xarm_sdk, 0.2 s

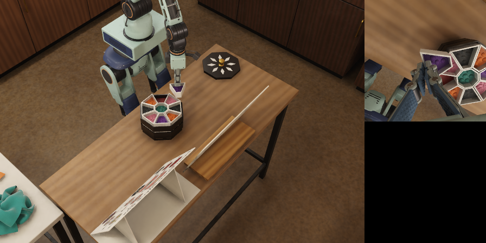R 353 -90 172, 0 1 -100, 73 -69 -1, 2. Base. Camera 1192 -1034 1479, -40 47 -78, 75 66 1
arm.set_servo_cartesian([353.4, -89.7, 171.9, -179.5, -0.3, 46.6])
arm.set_gripper_position(13)
base.move(0.0, 0.0, 0.0)

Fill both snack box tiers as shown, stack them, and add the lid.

arm.set_servo_cartesian([322.5, -139.0, 171.9, -179.8, 0.1, 45.1])
arm.set_gripper_position(0)
